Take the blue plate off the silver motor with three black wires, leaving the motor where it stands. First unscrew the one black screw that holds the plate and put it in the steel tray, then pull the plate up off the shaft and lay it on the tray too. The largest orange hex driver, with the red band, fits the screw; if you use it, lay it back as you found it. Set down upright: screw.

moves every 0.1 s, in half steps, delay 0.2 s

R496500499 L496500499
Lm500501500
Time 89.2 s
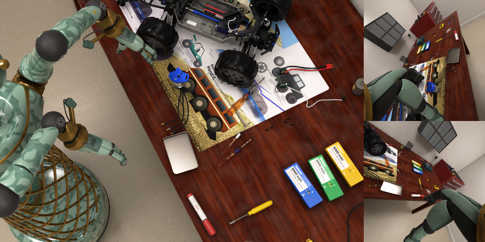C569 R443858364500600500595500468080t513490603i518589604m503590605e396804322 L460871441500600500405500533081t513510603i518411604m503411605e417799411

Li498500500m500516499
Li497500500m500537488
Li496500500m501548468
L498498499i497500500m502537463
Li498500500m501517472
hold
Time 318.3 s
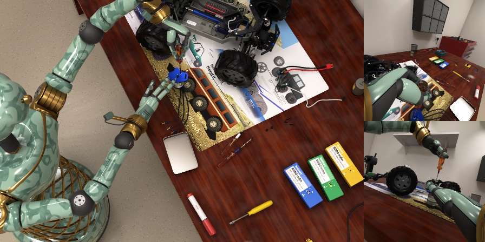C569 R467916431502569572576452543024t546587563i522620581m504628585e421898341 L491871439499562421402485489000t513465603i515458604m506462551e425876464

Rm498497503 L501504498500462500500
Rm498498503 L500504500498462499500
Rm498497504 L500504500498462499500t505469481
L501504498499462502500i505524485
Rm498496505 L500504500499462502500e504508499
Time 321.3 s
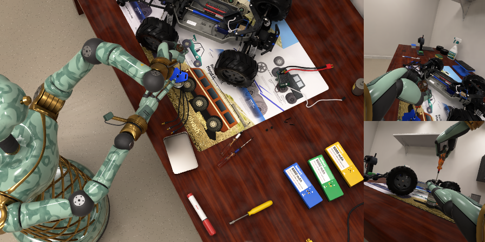C569 R467917431502569572576452543025t546587563i522620581m504629585e421898342 L494871445571561535554486417000t513465603i515458603m506461551e433858438

hold
Rm497497504
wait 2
Rm498495505
Rm498494506
Rm498494505
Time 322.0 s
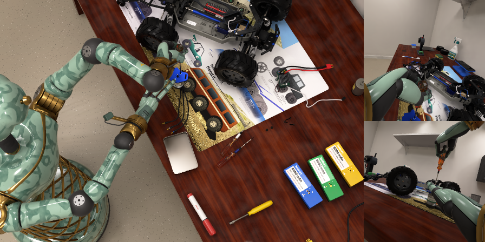C569 R467917431502569573576452543025t546587563i522620581m503629586e421898342 L494871445571561536554486417000t513465603i515458603m506461551e433857438

Rm498497503 L498502499e498496493
Rm498498502 L498500499e494492492
L498500499500512500500e486490506
Rm497497502 L499498498500528500500e472486525
R492500498 L497498497500536500500t504471483i504521488
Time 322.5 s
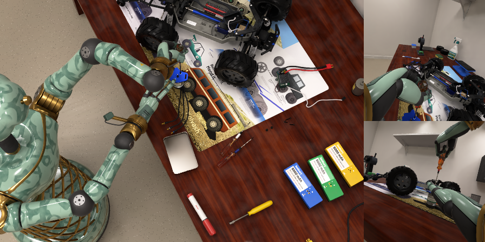C569 R467917431502569573576452543025t546587563i522620581m504629586e421898342 L495871445571561535553486416000t513465603i515458603m506461551e432856437

L496500499500538500500t504474486i504518490
Rm497498502 L497500497500538500500t504471483i504521487
Rm498499502 L497500495500536500500t503476487i503517491e486520544
L497500497500536500500t503477488i503516492
R494500498 L497500497500538500500t503476487i503517491
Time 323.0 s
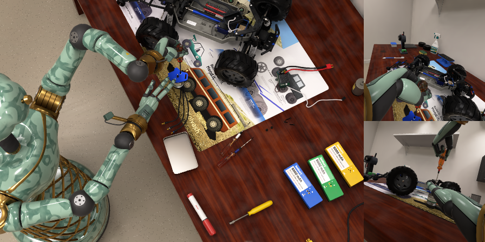C569 R467917431502569572576452543025t546587563i522620581m503629585e421898341 L495871443578561508521486403000t513465603i515458603m506461551e424855448

Rm498497504 L497500497500538500500t503477488i503516492e496540543
L497500497500536500500e505550541
L499500498500536500500e505548535
Rm498498502 L499500498500536500500t504474486i504519490e504546530
L497500497500536500500t504476487i504518490e503546526
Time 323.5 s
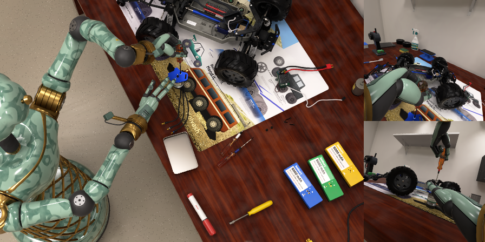C569 R467916431502569572576452543025t546587563i522620581m503629586e421898341 L495871442575562477482485403000t513465603i514458604m506461551e421867461

L496500499500536500500t503476487
Rm499497502 L497500497500536500500t503477489i503516492e501538517
L497500497500536500500t503477488
L496500499500538500500
Rm499496504 L495500496500538500500t504474486i504519490
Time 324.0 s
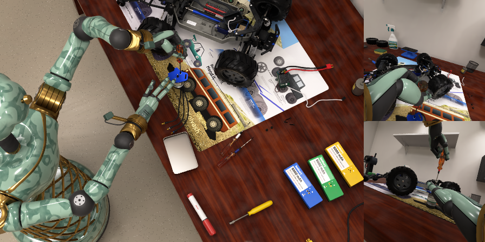C569 R467916431502569572576452543024t546587563i522620581m503628586e421898341 L494871441564561454453485413000t513465603i515458604m506461551e422876466

Rm498497503 L497500497500536500500t503477489i503516492
L497500497500536500500
L497500497500538500500
L496500499501538498500t503476487i503518491
L494500498501536498500t503477488i503516492
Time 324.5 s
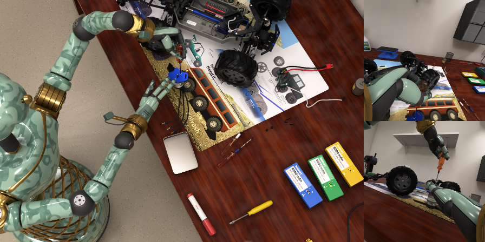C569 R467916431502569572576452543024t546587563i522620581m504628585e421898341 L493871440544561434425485436000t513465603i514458604m506461551e420881469

L494500498500536500500
L496500499502536501500i503517491
Rm499498504 L497500497502536501500
L495500496500538500500
L494500498500538500500
